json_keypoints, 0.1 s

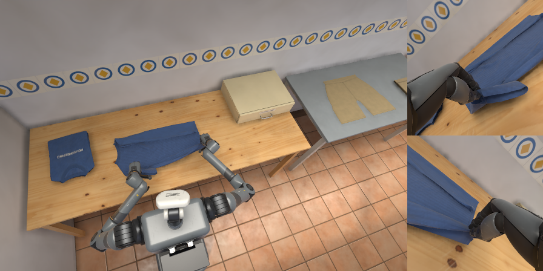R 597 -332 890, 13 1 -99, 99 1 14, 0, tips 15 39 124, 24 49 125, 6 51 125, -13 47 121. L 491 147 933, 12 0 -99, -99 4 -12, 0, tips 15 -42 124, 24 -53 125, 6 -55 126, -13 -48 121. Base. Camera -113 10 2379, 45 -22 -87, -30 -95 8
{"right": {"points": [580.5, -333.7, 1009.2, 586.8, -332.3, 889.0, 606.6, -332.0, 891.7], "thumb": [15.1, 38.9, 124.0], "index": [23.7, 49.4, 124.6], "middle": [5.6, 50.7, 124.9], "ring": [-12.6, 47.3, 121.3]}, "left": {"points": [476.4, 146.8, 1052.6, 481.2, 146.9, 932.2, 501.0, 146.2, 934.7], "thumb": [15.0, -42.4, 123.5], "index": [24.0, -53.1, 125.1], "middle": [5.6, -54.6, 126.0], "ring": [-12.6, -47.9, 120.7]}, "base": [0.0, 0.0, 0.000]}

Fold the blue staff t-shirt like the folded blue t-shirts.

{"right": {"points": [580.6, -333.8, 1008.6, 586.9, -332.3, 888.3, 606.7, -332.1, 891.0], "thumb": [22.3, 76.6, 104.4], "index": [21.9, 27.7, 114.0], "middle": [5.6, 39.7, 119.4], "ring": [-12.1, 47.3, 121.3]}, "left": {"points": [494.0, 145.7, 1071.3, 501.8, 145.7, 951.2, 521.6, 145.0, 954.1], "thumb": [22.5, -77.9, 103.5], "index": [22.2, -31.7, 114.3], "middle": [5.6, -40.7, 119.1], "ring": [-12.3, -47.9, 120.7]}}
